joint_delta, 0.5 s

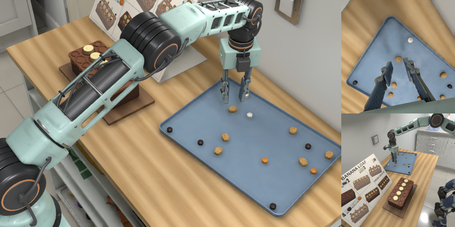R joints -2 62 15 52 -14 67 -48, 690 99 69, 0 0 -100, 89 -46 0, 35. Torso joints 402. Base. Camera -61 -625 1066, 41 56 -72, 81 -59 0

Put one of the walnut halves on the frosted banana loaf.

R499503498503497491499500 B500500500
